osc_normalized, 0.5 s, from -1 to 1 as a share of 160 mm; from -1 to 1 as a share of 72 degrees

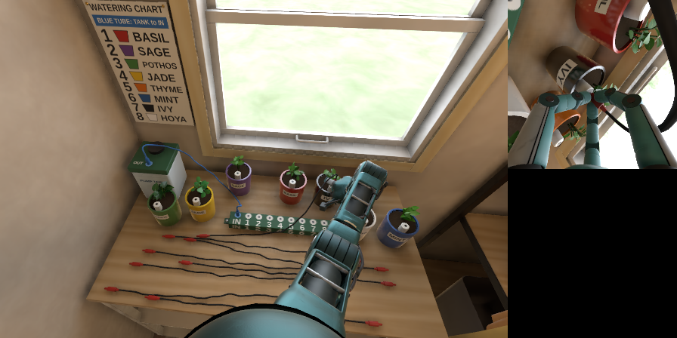R 672 -214 149, 75 14 -65, 65 5 76, 8, tips 0 -12 148, 11 6 149, -11 6 149. Base. Head 6 48. Camera 105 10 838, 66 7 -75, 11 -99 0

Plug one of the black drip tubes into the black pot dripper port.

[0.000, 0.005, -0.024, 0.002, -0.003, 0.000, 0.66, 0.000, 0.013, 0.004, 0.000, 0.000, 0.000, 0.000, 0.000, 0.000, 0.000, 0.000, 0.000, 0.000, 0.000]
